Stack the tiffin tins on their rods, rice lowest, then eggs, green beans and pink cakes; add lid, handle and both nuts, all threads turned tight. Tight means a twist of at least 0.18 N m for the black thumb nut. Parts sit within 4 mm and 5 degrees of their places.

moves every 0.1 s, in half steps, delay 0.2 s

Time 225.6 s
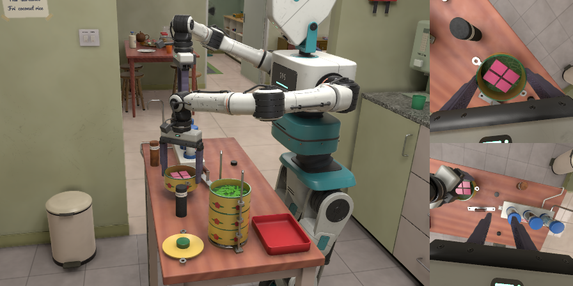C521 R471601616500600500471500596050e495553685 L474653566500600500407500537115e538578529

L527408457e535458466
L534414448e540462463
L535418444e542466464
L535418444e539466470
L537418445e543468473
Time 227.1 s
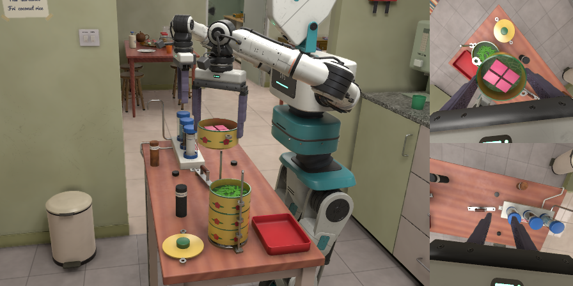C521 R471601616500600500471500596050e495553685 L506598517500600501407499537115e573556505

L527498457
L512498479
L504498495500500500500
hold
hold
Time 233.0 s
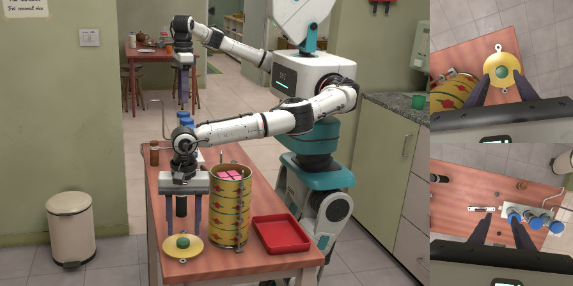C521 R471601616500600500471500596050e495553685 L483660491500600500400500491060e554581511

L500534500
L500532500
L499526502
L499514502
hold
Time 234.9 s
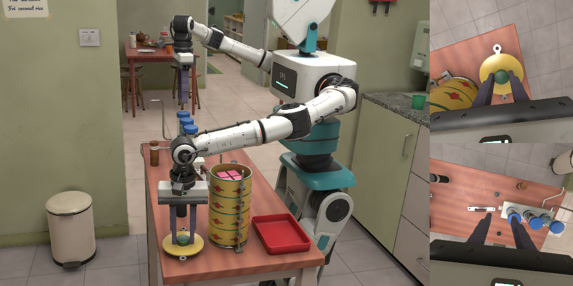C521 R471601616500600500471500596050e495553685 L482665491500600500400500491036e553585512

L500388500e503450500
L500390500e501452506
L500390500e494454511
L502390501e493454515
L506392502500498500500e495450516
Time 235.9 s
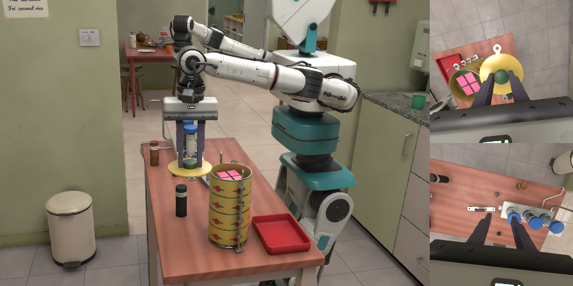C521 R471601616500600500471500596050e495553685 L489609494500600499401500483036e558559512

L570474531501476498500e567492472
L551484523501484498500e542498483
L526494513501492498500e519500492
hold
hold
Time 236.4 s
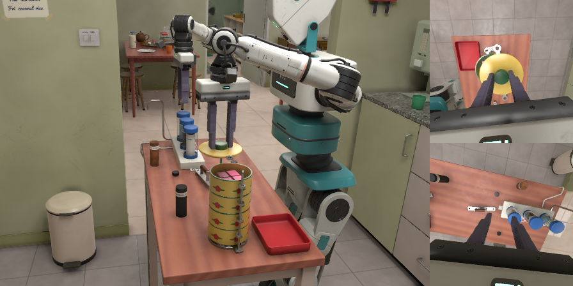C521 R471601616500600500471500596050e495553685 L507600502500600499407499464036e577556503

hold
L517498508502496501500
L531500515502494501500
L531508515500496500500
L524518512501496498500
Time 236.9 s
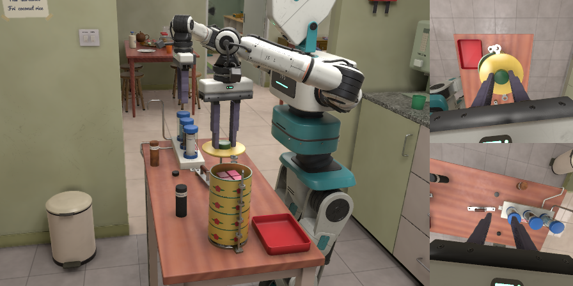C521 R471601616500600500471500596050e495553685 L509600503500600500408500462036e579556502

L512526507
L504530501
L500526500
L500520500
L500516500
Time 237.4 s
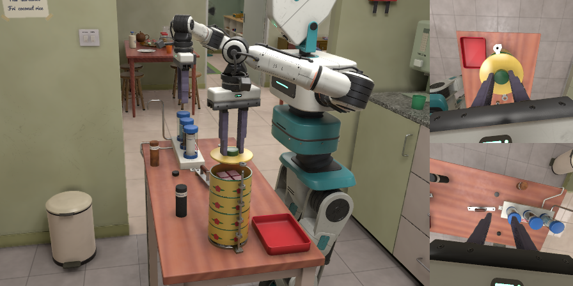C521 R471601616500600500471500596050e495553685 L514607505501600500408501460036e585560500

L500516500
hold
hold
hold
hold
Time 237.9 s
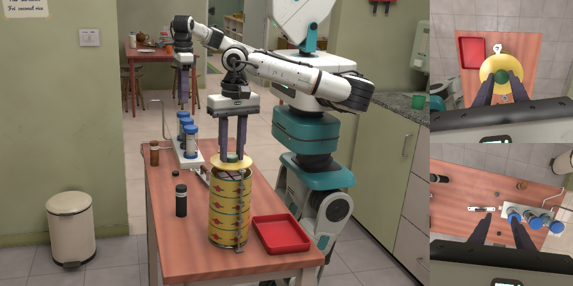C521 R471601616500600500471500596050e495553685 L513611505500600500409501460036e585562499

L500516500
L500532500
L502532501
L500524500500500500520e507504498
L500514500e506498499
L500504500
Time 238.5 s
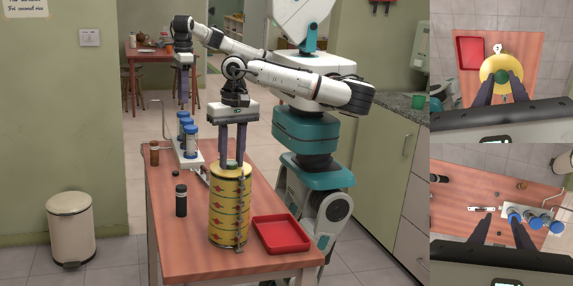C521 R471601616500600500471500596050e495553685 L513617505501600500408501460036e586564498

hold
hold
hold
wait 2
L500482500
L499460507
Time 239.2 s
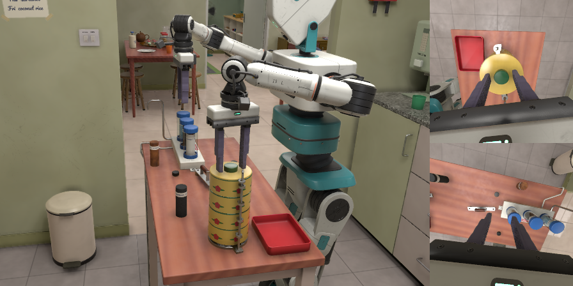C521 R471601616500600500471500596050e495553685 L513618505500600500408501460056e586564498

L492450535
L487450564500500500489
L481464585
L477482595e462472521
L479512596e464480520
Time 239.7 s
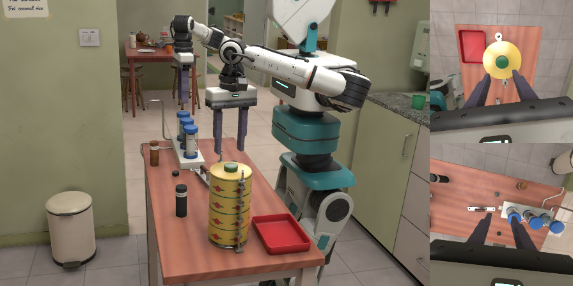C521 R471601616500600500471500596050e495553685 L511607515500600500408500460054e583560500

L480536592e461494517
L480550589e459502516
L480554589502498501500e457504519
L481554587e454506522
L481554587e450504527
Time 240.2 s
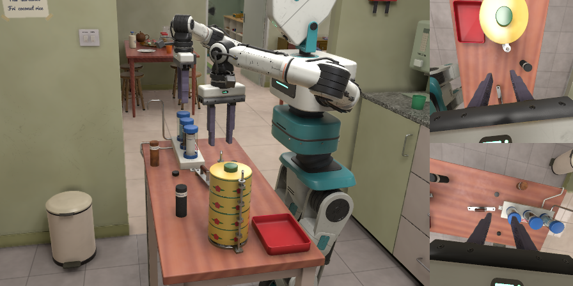C521 R471601616500600500471500596050e495553685 L505614541501600500409500459045e572556505

L479554586
L479554586
L481554587
L481554587
L481554587e443514552
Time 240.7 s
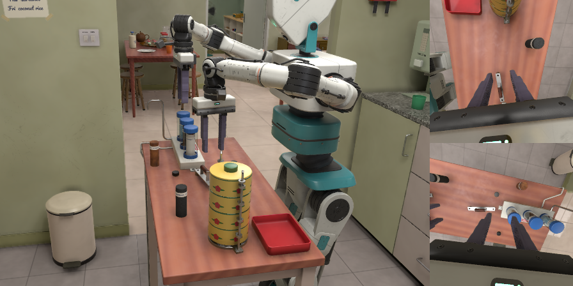C521 R471601616500600500471500596050e495553685 L499629565500600500409500459045e556558514

L479554586e445516556
L481552585e448520558
L484552577e455522556
L490546551
L494538523
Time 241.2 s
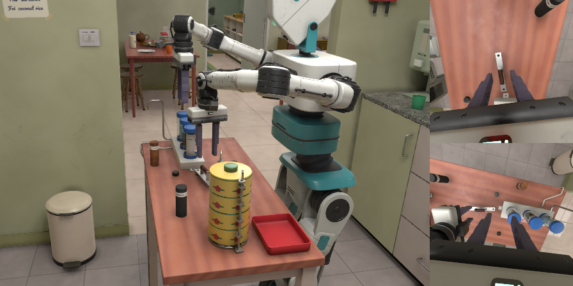C521 R471601616500600500471500596050e495553685 L494644589500600500409500459045e540563529

L497522507
hold
hold
hold
L498506499
L500516497
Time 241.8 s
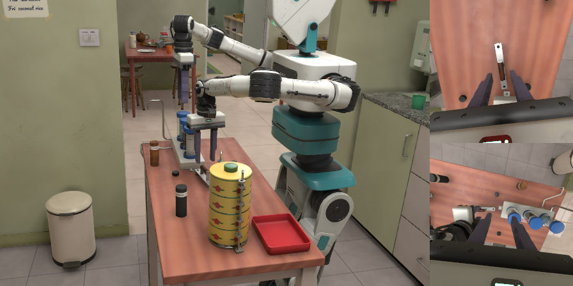C521 R471601616500600500471500596050e495553685 L493651594500600500409500459045e535567535

L501534498
L500548500
L499546502
L500536500
L500518500
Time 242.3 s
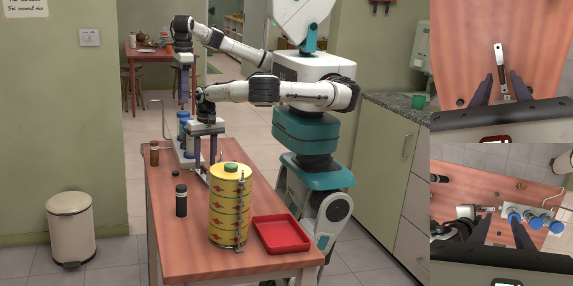C521 R471601616500600500471500596050e495553685 L493658594500600500409500459045e534571535

L500506500
hold
L500500500500500500465
hold
hold
hold
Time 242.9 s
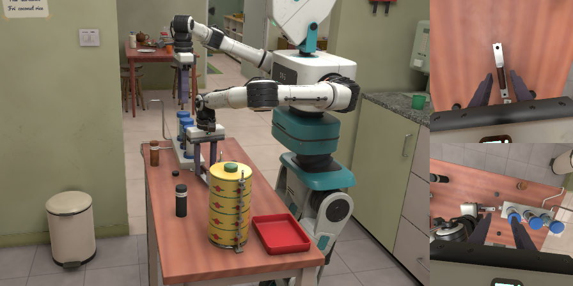C521 R471601616500600500471500596050e495553685 L493663594500600500409500459045e534574535

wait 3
L500500500500500500495
hold
L500500500500500500504
hold
L500496500
L500478497e505484494
L503458490e511472486
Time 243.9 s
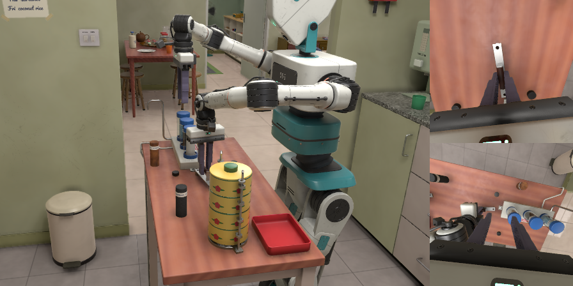C521 R471601616500600500471500596050e495553685 L493663594500600500409500459015e534574535

L508438471e523462472
R503500500 L510426452e534456461
R518500507500494500500 L512420438
R536506513500488500500 L516420433
R553518520500482500500 L517422431
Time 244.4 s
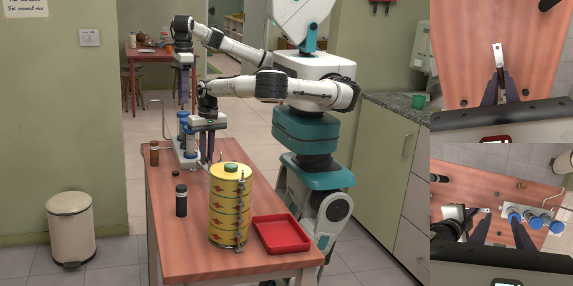C521 R472601616500600500470500596050e495553685 L494648586499600500409500459015e539566530

R565536524500476500500 L517422431
R564556523500474500500 L517422431
R559570522501472498500e494528536 L514422432e551468469
R558576521501472498500e495530532 L514424432
R558576521501472498500e494534526 L515422430
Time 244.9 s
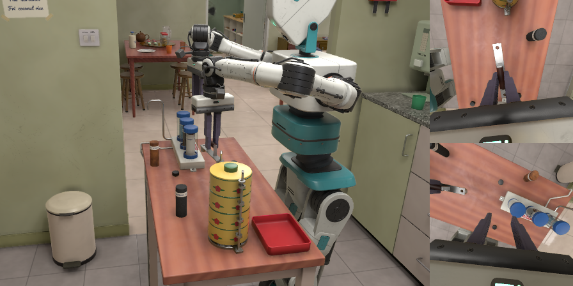C521 R487611622499600500451500587050e493557695 L499626567500600501409500459015e553558517

R556576520500472497500e495534522 L515422430
R555578521498474499500 L515424430
R555578521500474500500 L516432426
R556576520501472498500 L518440420
R556576520501472498500 L522452410
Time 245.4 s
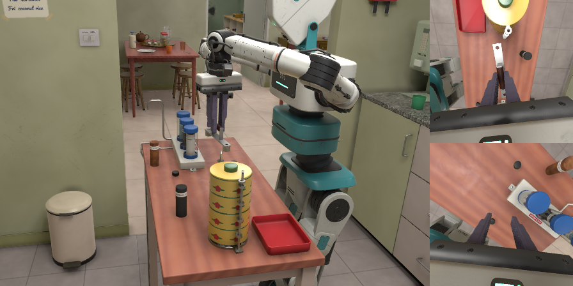C521 R503633628500600499430500571050e492566703 L504604547500600501409500459015e566551510

R553578520500474500500 L521466404
R552574519500476500500 L521480404e541506481
R546568516500478500500 L520492408e537508483
R530554511500486500500 L516498426e526510487
R513540506498494499500 L510502449e519506492
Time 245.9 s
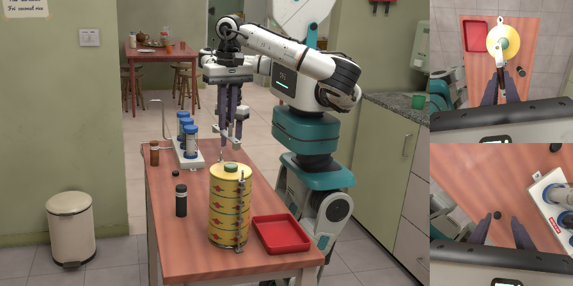C521 R518654634500600500414500552050e491577703 L510594522500600501409500459015e577552505

R503522503 L504500475e508504496
R500506500501500498500
L500500500
R500498500
R499500502 L500500497
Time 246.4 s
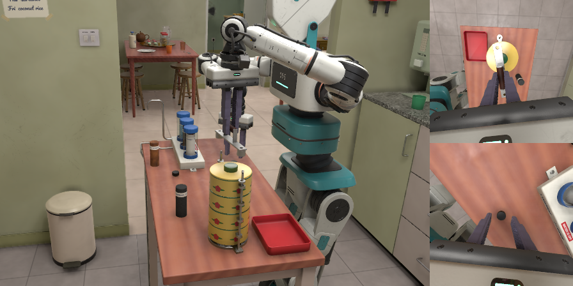C521 R521662635500600500412500547050e491583703 L512594513500600500409500459015e581554502

R499506502 L503498484
R499516502499500502500 L507500469
R500528500 L506510467
R500536500 L506518474499502502500
R500534500 L501524486
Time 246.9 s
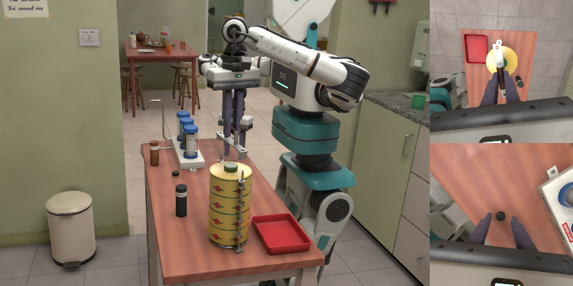C521 R521664635500600500412500547050e491583703 L513595508500600501409500459015e582555502

R500526500500500500469 L501528496
R500516500 L500528500
R500506500 L500528500
L500522500
L500518500
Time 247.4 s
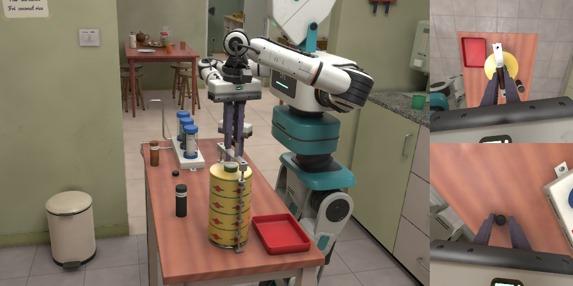C521 R521671635500600500412500547027e491588702 L513602505500600500408500460015e584559500

L500516500
R500500500500500500493 L500516500
R500500500500500500504 L500516500
L500516500e503498500
L500510500
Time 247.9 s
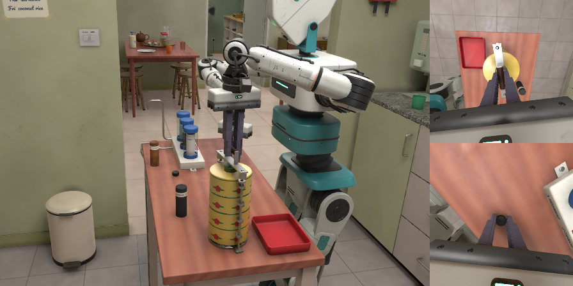C521 R521671635500600500412500547025e491588702 L513607505499600500408499460015e585561499

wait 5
L500500500500500500515
hold
hold
hold
hold
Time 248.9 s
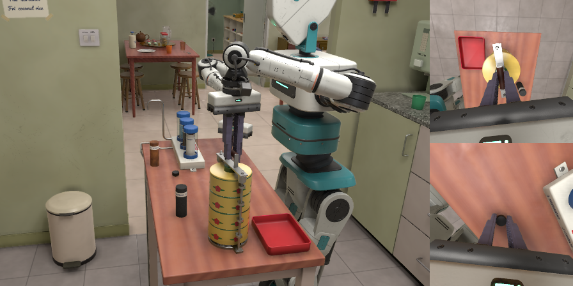C521 R521671635500600500412500547025e491588702 L513609505500600500408500460015e586561499

hold
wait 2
R500484500 L500482500
R500468500e498474499 L499464504500500500510
R500466500 L497450523
R500470500 L493448543
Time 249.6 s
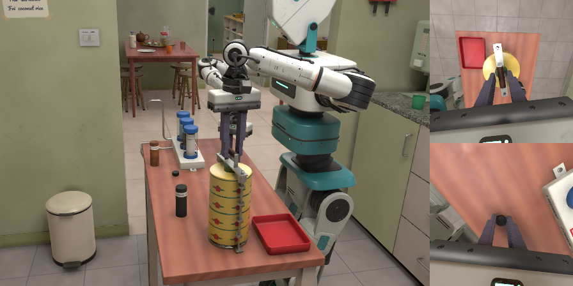C521 R521669635500600500412500547025e491588703 L513606505499600500408499460030e586560499

R499482502 L488466570
L487492587
R500500500 L487508587501500498500e473484514
L487514580e475484516
L491512562
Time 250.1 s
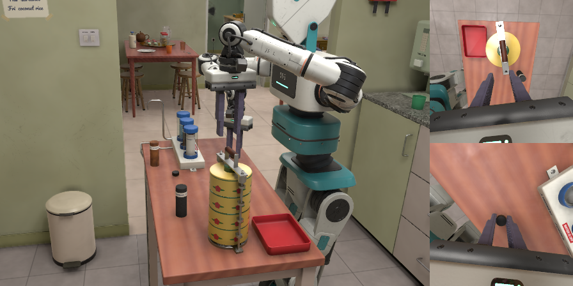C521 R520663635500600500412500547025e491583703 L511598522500600499408499460040e580555503

L495510542
L496506520
hold
L500500500
hold
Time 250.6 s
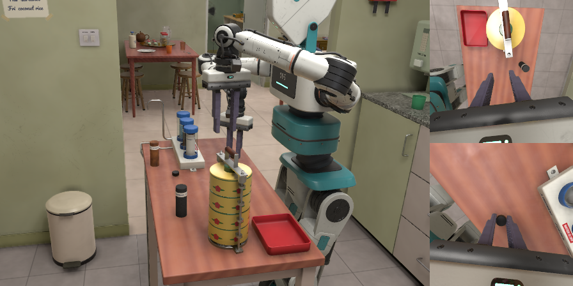C521 R521663635500600500412500547025e491583703 L509601534500600500408500460040e575553505

hold
B500500504
B500500512
B500500520
L501500498 B500500528
B500500536
B500500544
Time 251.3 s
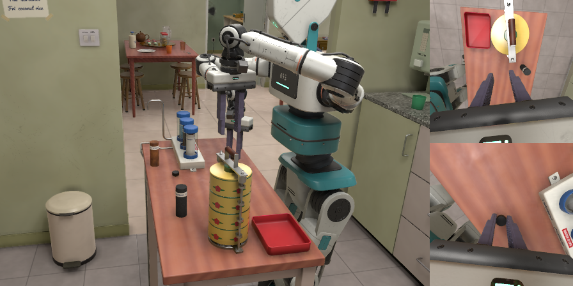C521 R521663632500600500410500543025e489583699 L513601531500600500410500456040e579553505

L501500498 B500500550
R501500498 B500500556
B500500562
L502500501 B500500567
B500500572
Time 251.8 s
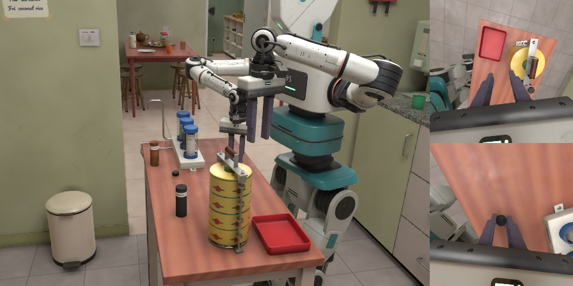C521 R522663617500600500403500525025e479583679 L534601516500600500420500439040e602553504

L503500500500498500500 B500500575
B500500577
L500500500 B500500579
B500500580
B500500580
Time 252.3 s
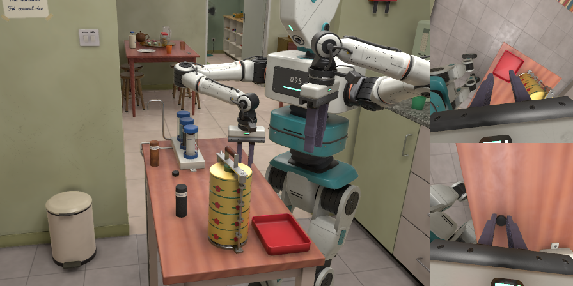C521 R530663597500600500400500497025e471583644 L571601504500600500442500419040e639553510

B500500580
B500500578
B500500575
B500500571
B500500568
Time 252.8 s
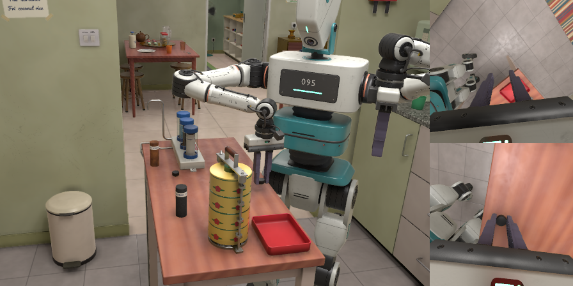C521 R545663578500600500406500467025e473583605 L611601502500600500469500405040e675553529

B500500563
B500500557
B500500551
B500500544
L498500499 B500500537
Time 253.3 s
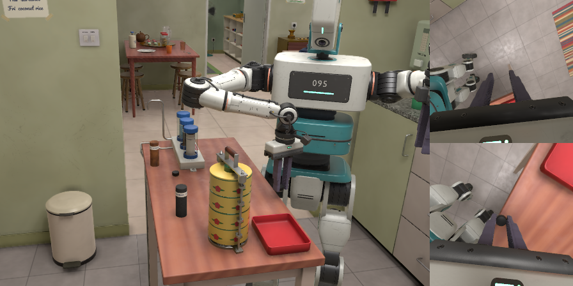C521 R560663567500600500417500445025e485583575 L643601510499600500493500400040e698553552

B500500529
B500500521
B500500513
R497500500 L497500500500502500500
hold
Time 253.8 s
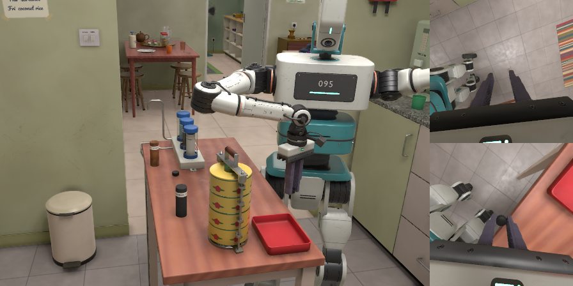C521 R568663564500600500424500435025e493583561 L657601516500600500505500400040e708553567

hold
hold
hold
R498478496500498500500 L467502499497508507500
R493456489500494500500 L433502497493516515490
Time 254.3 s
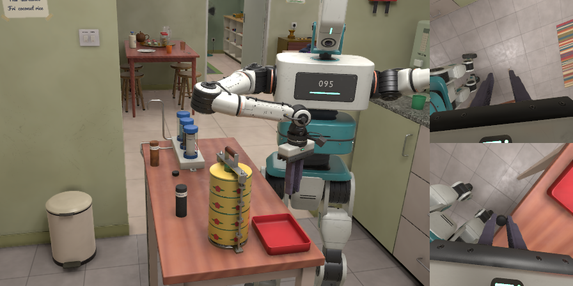C521 R568663564500600500424500435025e494583560 L657601516500600500505500400040e709553567

R480442471500484500500 L413502497491522518500
R465436451500474500500 L400502496488526521500e483500483
R458432438502468501500 L394504497487526523500e481500482
R453434431502464501500 L394502497485526521500e479502481
R453434431499462502500 L396502496484526520500
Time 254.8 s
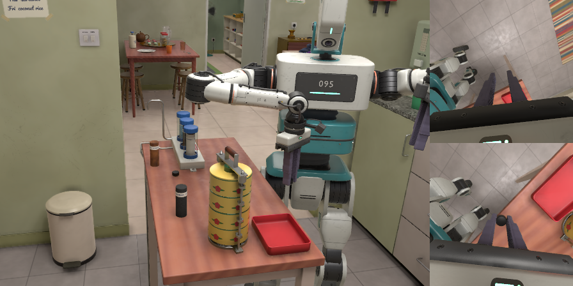C521 R562650555501600500435500424025e489576564 L636601515484598493487491401030e705554564

R453434431499462502500 L396500496482526522500
R451436430499462502500 L396500496482524522500
R452436428500462500500 L396500496481524521500e470506476
R452434428499462502500 L394500497479524519500e469504478
R453436431499462502500 L396500496479524519500e466510475
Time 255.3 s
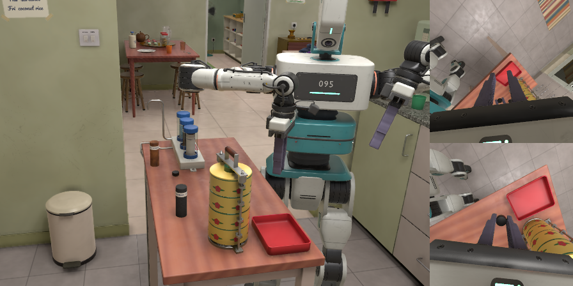C521 R549631536500600500466500406025e483570570 L607602514463592484467471410030e699556557

R453436431499462502500 L396500496478522521500e464514474
R453436431499462502500 L397500494476522520500e462514474
R454434430497462500500 L397500497475522518500e458512476
R453434431497462500500e528470487 L397500497473520517500e455512476
R453436431499462502500e537456486 L399498495473518517500e449514477
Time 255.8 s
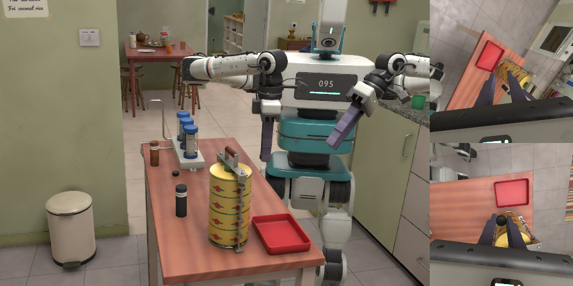C521 R536613516500600501501501400025e485564569 L578602513444579477455447428030e688558550

R452440428499464502500e546456481 L399498495473518517500e446514477
R452458428497466503500 L399498495472518516500e442514479
R456482434497468503500 L397500494471516517500e440516482
R471514459499480502500 L397498494471514517500
R490534484 L400498494470514515500
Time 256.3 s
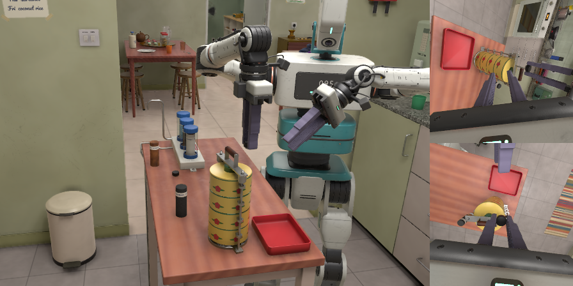C521 R523598497501600501535501406025e496555564 L549601512428563470454425453030e673561544

R498526496 L404498495470512515500
R500510500497500500500 L410500494472510513500
L425508488480506509500
L440516482491502505500
L455518479496500502500
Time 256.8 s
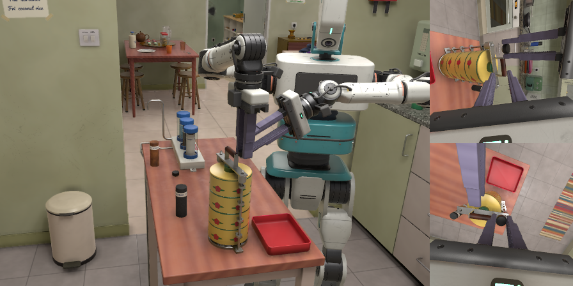C521 R521602494500600500540500408025e498557562 L522601511417544466460410481030e654568540

L464518481
L470516483
L474512487
L486508492
hold
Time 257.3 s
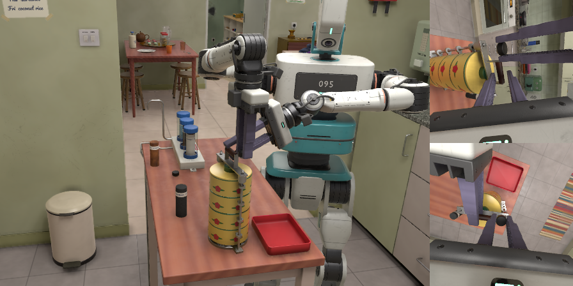C521 R521602494500600500540500408025e498557562 L510606506417542465461409484030e642573541

hold
L502500501500500500481
hold
L500500500
hold
hold
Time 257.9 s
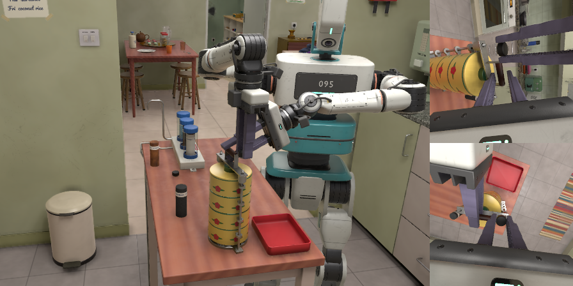C521 R521602494500600500540500408025e498557562 L509607506417542465461409484030e640573541

hold
L500498500
L500498500500500500495
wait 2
R500504487
R500512477
R501522483
